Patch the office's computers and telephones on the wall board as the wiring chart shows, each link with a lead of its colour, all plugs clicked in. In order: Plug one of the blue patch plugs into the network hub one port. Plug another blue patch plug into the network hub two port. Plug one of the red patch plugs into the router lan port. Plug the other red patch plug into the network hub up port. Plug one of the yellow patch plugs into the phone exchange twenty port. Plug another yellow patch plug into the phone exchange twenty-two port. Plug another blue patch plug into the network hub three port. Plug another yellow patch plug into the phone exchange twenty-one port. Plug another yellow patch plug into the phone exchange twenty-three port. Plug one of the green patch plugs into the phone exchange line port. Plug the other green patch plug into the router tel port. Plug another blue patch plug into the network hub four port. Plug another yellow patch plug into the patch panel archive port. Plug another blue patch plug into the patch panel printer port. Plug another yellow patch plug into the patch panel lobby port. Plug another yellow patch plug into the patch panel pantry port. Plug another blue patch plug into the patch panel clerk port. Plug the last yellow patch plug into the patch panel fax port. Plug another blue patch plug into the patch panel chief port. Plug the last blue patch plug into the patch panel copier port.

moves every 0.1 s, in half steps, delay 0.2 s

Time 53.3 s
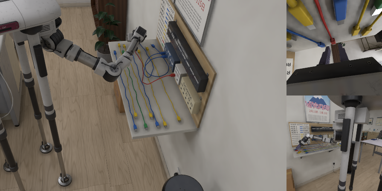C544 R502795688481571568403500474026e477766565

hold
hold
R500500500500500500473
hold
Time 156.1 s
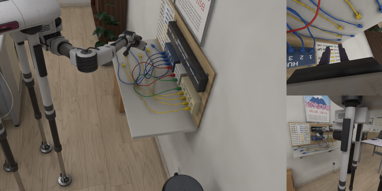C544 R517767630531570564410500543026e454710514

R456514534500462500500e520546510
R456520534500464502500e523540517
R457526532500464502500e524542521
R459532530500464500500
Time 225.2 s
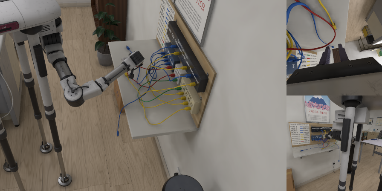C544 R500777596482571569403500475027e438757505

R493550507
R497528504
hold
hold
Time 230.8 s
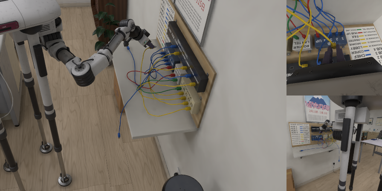C544 R533745604563571532454500589014e451723509

R559466510500520500500
R553476509500510500500
R539488508
R522494504e508496510
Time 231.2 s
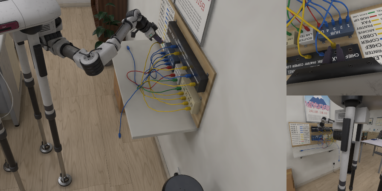C544 R545736605568571518475500597014e460715518

Re500492502
hold
hold
hold
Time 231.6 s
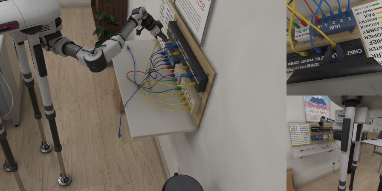C544 R551735606569570517476501597014e463714521

hold
R504502503
R509502504502500502500
R511502504
R510502502
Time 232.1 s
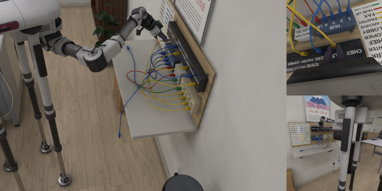C544 R551735606569570517476501597014e463714521

R510500502
R512500502
R512500502
R512500502
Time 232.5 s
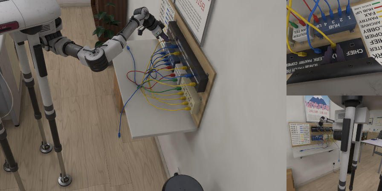C544 R553735607568571517476500597014e464714523

R513500505
R513500505
R513500505
R518502504
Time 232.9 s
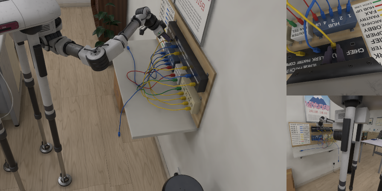C544 R555735607568571517476500597014e465714524

R520502504
R519502506
R515500505
hold
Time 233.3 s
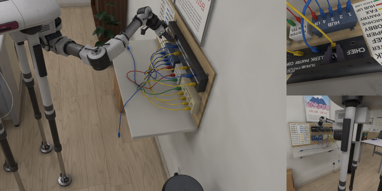C544 R557735608567572517476500597014e466714526

R512502502
R508502502
R504502501
R500502500
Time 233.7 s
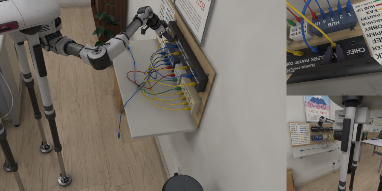C544 R557735608567572517476500597014e466714526

hold
R500500500
hold
hold
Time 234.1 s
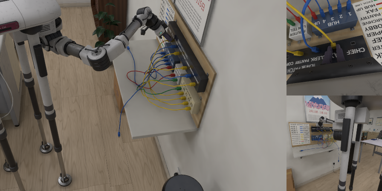C544 R557735608568571517476500597014e466715525

R500500500500500500513
hold
hold
hold
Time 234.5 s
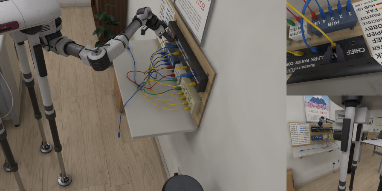C544 R557735608568571517476500597014e466715525

hold
hold
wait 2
R484488499e491488492
R467474501e486478489
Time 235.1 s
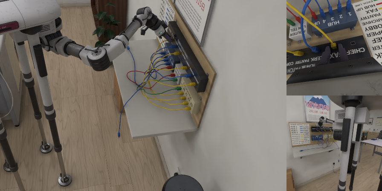C544 R557735608568571517476500597027e466715525

R447468518500498500500e487476491
R433474539500494500500e493482496
R433486560500480500500e500494502
R439496569498468500500e504504503
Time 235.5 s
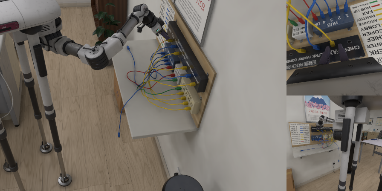C544 R550731609568571518475500597027e464711523

R444502572500462500500e507510506
R447504571500460500500e511516508
R449508567500460500500e513522509
R452510564500460500500e513522509
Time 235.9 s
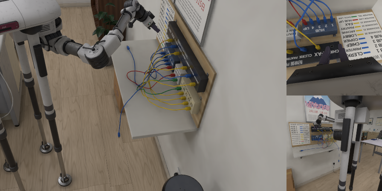C544 R536729623564571531456500590027e464711524

R455514558500462500500e514522513
R454518556500462500500e514530511
R456522554500462500500e516534513
R459526551500462500497e515532515
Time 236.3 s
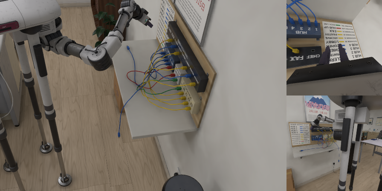C544 R526731637552571548432500574027e467716526

R459534549500460502497e515538515
R462538545500460502500e514544513
R467544540500462500500e512546513
R468548536500462500500e510546512
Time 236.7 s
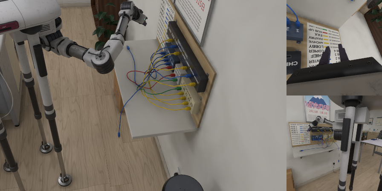C544 R516737648536571561414500551027e470723529

R471550533500462500500
R472556529500462500500
R474560525502462500500
R477562524500462500500
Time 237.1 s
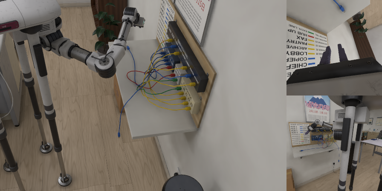C544 R509747656517571568403500524024e473733533

R477566524500460500500e509546528
R477570522500460500500e507546528
R478574520500462500500e504548529
R480578518500464500500e504546531
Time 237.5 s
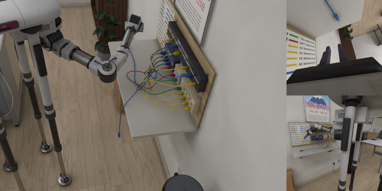C544 R503761662497571571400500495024e474744538

R482584519500468500500e502546531
R486584518500476500500e498544528
R489570514500488500500e494534517
R494554511
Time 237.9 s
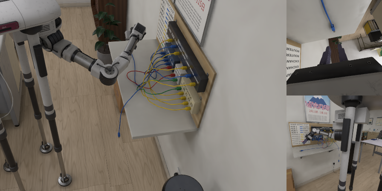C544 R499778666478571567405500469024e475755545

R497530505
hold
hold
hold
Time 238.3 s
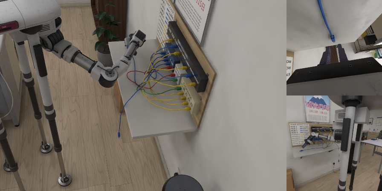C544 R497790668474570566407500463024e474761548

hold
R498510508
R497520514
R495528515
R496532511
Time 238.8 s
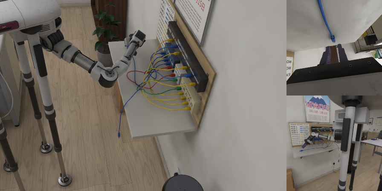C544 R497790669474571566407500464024e474761548

R496528507
R499520504
hold
R500504500
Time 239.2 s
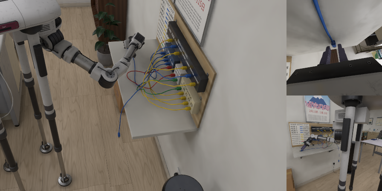C544 R496797671474571566407500464024e473765550

R500502500498500500476
hold
hold
hold
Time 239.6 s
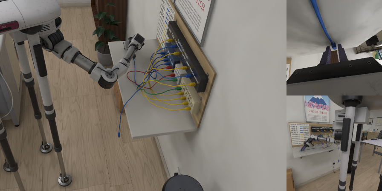C544 R496798671474571566407500464024e473765550

hold
hold
hold
hold
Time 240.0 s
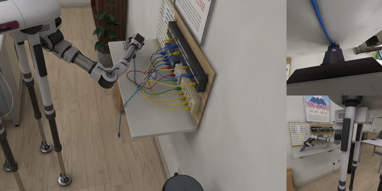C544 R496798671474571565407500464012e473765550

R496480497e505486495
R495458495e508476491
R498434487e509468487
R502422480e509460486
R511428476496506491500
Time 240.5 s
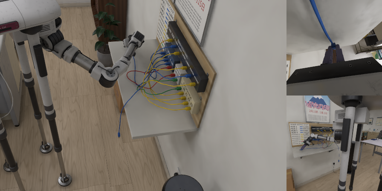C544 R495792671475571565407500464012e474762549

R519442477491514482500
R523456478488520477500
R525466479487522475500
R527470479485522474500
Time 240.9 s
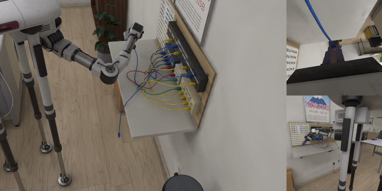C544 R498778666486576564405507470012e476753545

R526472481485522474500
R527474479487524473500e502442490
R525476477487524473500e501442494
R525478477485522472500e505444497
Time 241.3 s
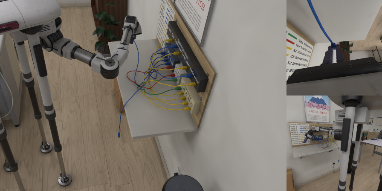C544 R504771661511582556404523485012e477740542

R527480477485522472500e503450505
R527478477485524472500e503454505
R525476477487524475500e503452513
R525478477487522475500
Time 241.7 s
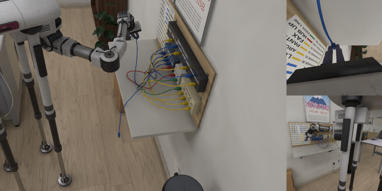C544 R510766656537582543409542497012e477729541

R526480475485522472500
R526480475485522472500
R524480474485524472500
R524480474485524474500
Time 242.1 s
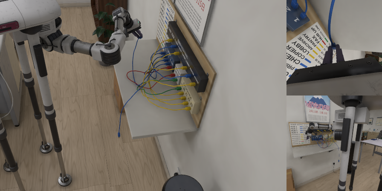C544 R516761651559576527420559507012e478719543

R524478474487522475500
R524478474487522473500
R524478474485524472500
R524478472485524472500e504468540
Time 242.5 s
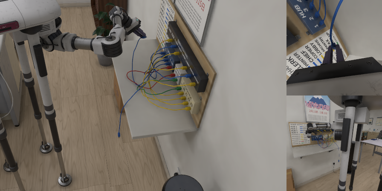C544 R521757645576565509435575512012e479712549

R522478472485524474500e503468535
R522476474487522475500
R522474474487522473500
R522474472485524472500
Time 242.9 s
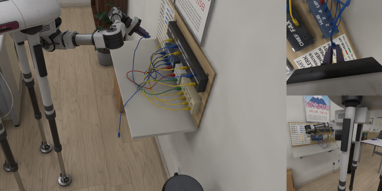C544 R526752639587548488454588513012e480706556

R522472472485524474500
R522472472487524475500
R522472472485524472500
R526472473485522472500e500484539
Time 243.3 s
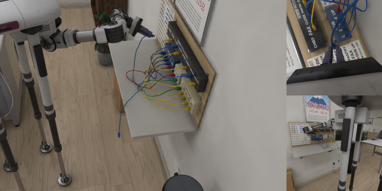C544 R531746633591528469474596510012e481703564

R530474473487522475500e493466544
R539474471490518480500e491468533
R546476473493512486500e495482513
R546484477495506493500
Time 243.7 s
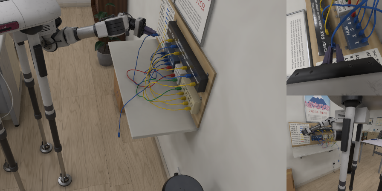C544 R538740627588506452495600503012e480698572

R536492483
R520498490
hold
hold
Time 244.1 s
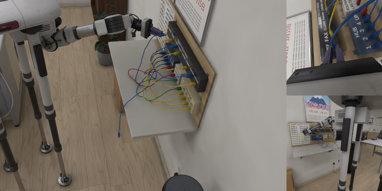C544 R546737623586500449500600500012e480696573

R500500502
hold
hold
R500500500
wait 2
R502498500
R506496501
R510496502
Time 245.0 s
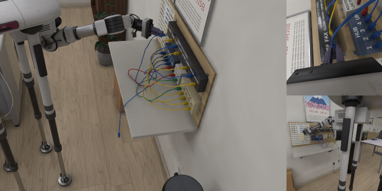C544 R547737623586500449500600500012e480696573

R512498502
R512498502
R510498502
R510500502
